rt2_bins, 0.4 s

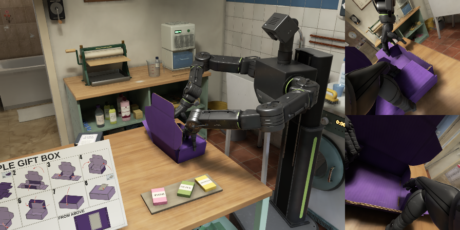R 555 -105 64, -4 15 -99, 100 -5 -4, 81, tips 13 -13 102, 18 92 103, 4 93 104, -10 93 100, -24 90 84. L 553 88 64, -7 -1 -100, -19 98 0, 61, tips 11 1 105, 18 -80 106, 4 -66 104, -10 -69 102, -22 -77 91. Base. Camera 922 1257 765, -22 -89 -41, -97 25 -3

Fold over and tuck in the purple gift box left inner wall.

0 128 128 128 128 128 128 0 128 128 128 128 128 128 128 128 128 128 128 128 128 128 128 129 129 121 128 128 128 108 129 128 128 128 128 128 128 128 128 128 124 128 128 128 128 128 128 128
